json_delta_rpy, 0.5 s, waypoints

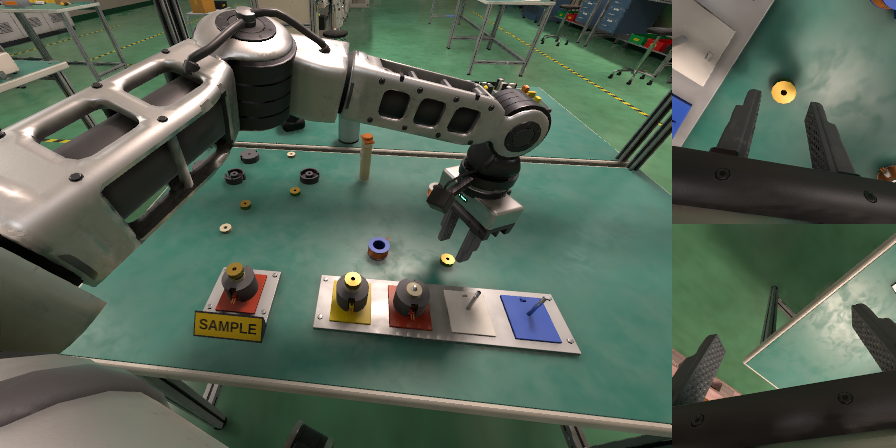R 250 -420 281, 0 1 -100, 20 98 1, 110. L 473 -26 53, 0 0 -100, 73 68 0, 39. Base. Head 24 45. Camera 115 33 401, 65 29 -70, 41 -91 0

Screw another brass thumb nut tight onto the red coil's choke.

{"right": {"position": {"x": -0.1, "y": -0.2, "z": 0.1}}, "left": {"position": {"x": 0.8, "y": -1.1, "z": -36.1}, "rotation": {"roll": 0.0, "pitch": -0.3, "yaw": 6.9}}, "head": {"pan": -0.1, "tilt": 0.0}}
